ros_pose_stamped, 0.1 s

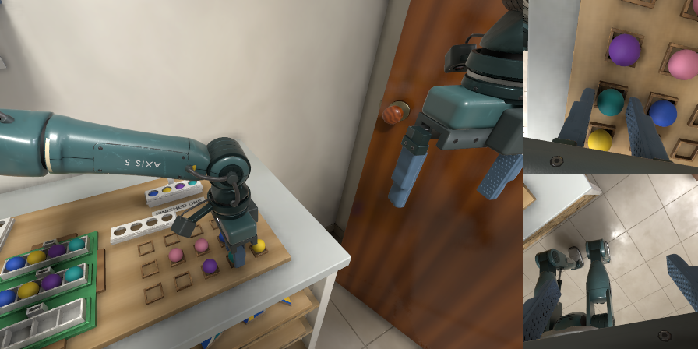R 323 -258 255, 0 0 -100, 0 -100 0, 110. L 431 5 38, 0 0 -100, 94 35 0, 34. Base. Camera 116 -10 449, 81 -10 -58, -12 -99 0
right_pose: {position: {x: 0.3233, y: -0.2583, z: 0.2555}, orientation: {x: -1.000, y: 0.000, z: 0.000, w: 0.000}}
right_gripper: {position: 0.1100}
left_pose: {position: {x: 0.4310, y: 0.0051, z: 0.0384}, orientation: {x: 0.569, y: 0.822, z: 0.001, w: 0.002}}
left_gripper: {position: 0.0337}
base: {forward: 0.0000, left: 0.0000, turn_left: 0.000}

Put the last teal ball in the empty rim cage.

right_pose: {position: {x: 0.3235, y: -0.2581, z: 0.2558}, orientation: {x: -1.000, y: 0.000, z: 0.000, w: 0.000}}
left_pose: {position: {x: 0.4308, y: 0.0051, z: 0.0386}, orientation: {x: 0.569, y: 0.822, z: 0.002, w: 0.001}}
left_gripper: {position: 0.0226}
